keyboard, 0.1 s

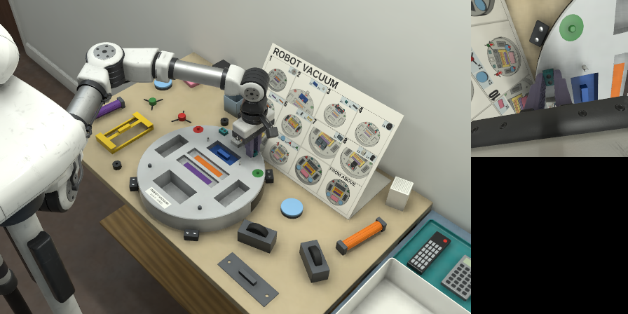R 44 1033 1029, 0 100 1, -72 1 -70, 15. Base. Camera 1906, 0 72 70, 100 0 0

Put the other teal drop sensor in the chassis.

> z15
